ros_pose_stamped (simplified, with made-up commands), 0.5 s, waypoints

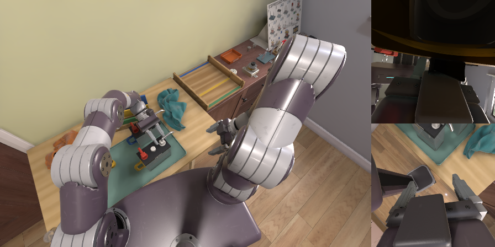R 243 -234 1130, 20 54 -82, 94 -35 0, 94. L 365 -34 1064, -77 -28 -57, 34 -94 0, 35. Base. Camera 7 -26 1754, 49 -19 -85, -36 -93 0
right_pose: {position: {x: 0.2431, y: -0.2338, z: 1.1303}, orientation: {x: -0.783, y: -0.545, z: -0.246, w: 0.173}}
right_gripper: {position: 0.0940}
left_pose: {position: {x: 0.3646, y: -0.0343, z: 1.0641}, orientation: {x: 0.874, y: 0.150, z: -0.456, w: 0.081}}
left_gripper: {position: 0.0346}
base: {forward: 0.0000, left: 0.0000, turn_left: 0.000}

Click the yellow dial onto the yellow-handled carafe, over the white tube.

right_pose: {position: {x: 0.2432, y: -0.2339, z: 1.1302}, orientation: {x: -0.783, y: -0.545, z: -0.246, w: 0.172}}
left_pose: {position: {x: 0.3829, y: -0.0056, z: 1.0876}, orientation: {x: 0.849, y: 0.256, z: -0.457, w: 0.065}}
base: {forward: 0.0002, left: -0.0001, turn_left: 0.000}
